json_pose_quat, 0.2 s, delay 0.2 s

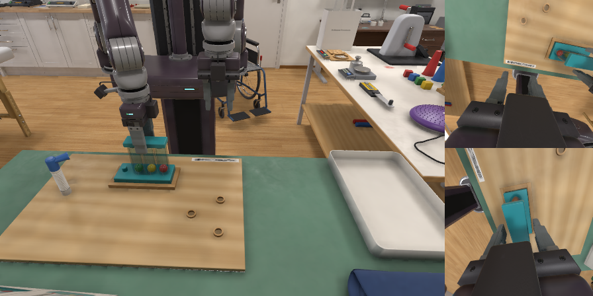R 393 -17 980, -1 0 -100, 100 1 -1, 59. L 349 177 1072, -1 0 -100, 1 -100 0, 45. Base. Camera 932 214 1355, -81 -4 -58, -5 100 0
{"right": {"position": [0.393, -0.017, 0.980], "rotation": [0.004, -0.704, -0.710, 0.002], "gripper": 0.059}, "left": {"position": [0.349, 0.177, 1.072], "rotation": [0.001, -1.000, -0.004, 0.005], "gripper": 0.045}, "base": [0.000, 0.000, 0.000]}

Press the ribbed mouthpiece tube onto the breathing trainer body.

{"right": {"position": [0.396, -0.025, 1.010], "rotation": [0.004, -0.723, -0.691, 0.003], "gripper": 0.061}}
